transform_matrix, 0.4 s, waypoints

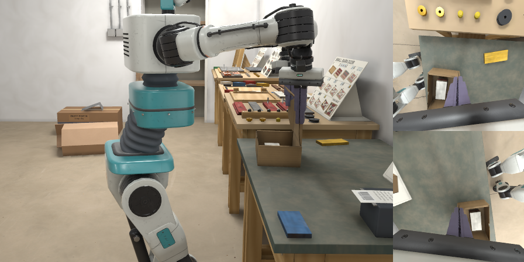R 462 -172 957, 11 12 -99, -78 63 -1, 2. L 576 116 958, -1 -16 -99, 100 -7 1, 2. Base. Camera -199 -1328 1225, 26 94 -23, 96 -26 0
right matrix: -0.621 -0.777 0.106 0.462 -0.768 0.630 0.116 -0.172 -0.157 -0.010 -0.988 0.957; gripper: 0.002
left matrix: 0.074 0.997 -0.006 0.576 0.984 -0.074 -0.161 0.116 -0.161 0.006 -0.987 0.958; gripper: 0.002
base: 0.000 0.000 0.000

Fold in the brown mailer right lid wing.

right matrix: -0.831 -0.540 0.129 0.451 -0.534 0.841 0.083 -0.159 -0.153 0.000 -0.988 0.957; gripper: 0.001
left matrix: -0.247 0.968 0.039 0.558 0.956 0.250 -0.154 0.114 -0.159 -0.001 -0.987 0.956; gripper: 0.000
